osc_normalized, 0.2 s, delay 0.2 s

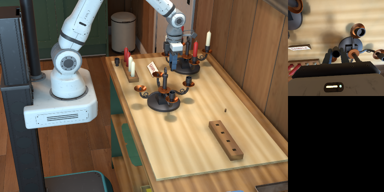R 534 36 160, 0 0 -100, 0 -100 0, 26. Base. Camera -6 -1535 998, 22 83 -52, 97 -24 3

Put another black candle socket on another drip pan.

[-0.075, 0.040, -0.030, 0.000, 0.000, 0.000, 0.64, 0.000, 0.000, 0.000]
